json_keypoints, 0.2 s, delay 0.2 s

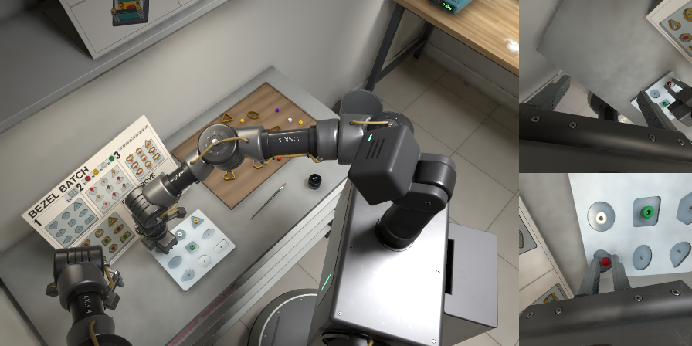R 585 -40 29, 0 0 -100, -93 37 0, 20. L 603 193 190, 0 0 -100, 0 -100 0, 110. Base. Camera 223 358 1267, 11 -51 -86, -96 -27 4
{"right": {"points": [584.4, -39.6, 148.6, 602.9, -47.0, 28.6, 566.2, -32.2, 28.6]}, "left": {"points": [602.8, 193.1, 310.3, 602.7, 128.0, 190.3, 602.7, 258.0, 190.2]}, "base": [0.0, 0.0, 0.000]}

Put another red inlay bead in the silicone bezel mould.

{"right": {"points": [570.9, -61.5, 185.6, 592.6, -70.1, 65.6, 549.4, -52.6, 65.6]}, "left": {"points": [602.6, 193.0, 310.4, 602.5, 127.9, 190.4, 602.6, 257.9, 190.4]}}
